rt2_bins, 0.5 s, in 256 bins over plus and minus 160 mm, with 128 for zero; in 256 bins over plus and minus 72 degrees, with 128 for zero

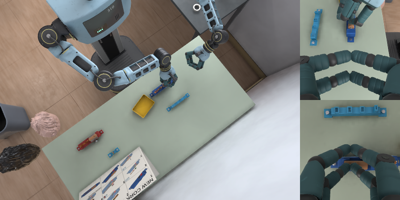R 495 105 71, 47 -5 -88, -6 -100 2, 0, tips 19 -6 130, 19 8 130, -19 7 131, -19 -6 131. L 488 240 119, -2 -71 -70, -100 4 0, 0, tips 19 8 108, 19 -5 108, -19 -7 109, -19 6 108. Base. Camera 625 -145 1221, -11 8 -99, 62 78 0

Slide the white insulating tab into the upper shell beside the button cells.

0 127 128 127 128 128 128 255 128 124 129 128 132 129 128 133 130 128 123 129 128 128 128 128 128 128 255 128 128 128 128 128 128 128 128 128 128 128 128 128 128 128
